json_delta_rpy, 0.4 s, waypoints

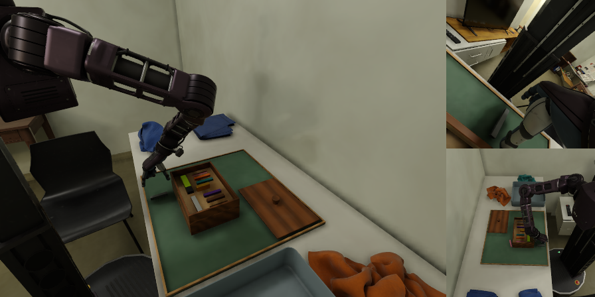R 258 -113 83, 0 -1 -100, -92 40 0, 52, tips 13 -5 105, 13 84 105, 5 36 62, -8 34 56, -18 33 50. Base. Camera -45 -729 573, 64 59 -49, 66 -75 -3

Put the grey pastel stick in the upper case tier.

{"arm": {"position": {"x": -0.4, "y": 0.3, "z": -44.3}, "rotation": {"roll": 0.1, "pitch": -0.2, "yaw": 0.0}, "thumb": {"thumb_x": 0.1, "thumb_y": 0.0, "thumb_z": 0.0}, "index": {"index_x": 0.1, "index_y": 0.2, "index_z": -0.2}, "middle": {"middle_x": 0.0, "middle_y": 0.5, "middle_z": -0.7}, "little": {"little_x": -0.6, "little_y": 0.0, "little_z": -0.6}}, "base": {"forward": 0.1, "left": 0.1, "turn_left": 0.0}}
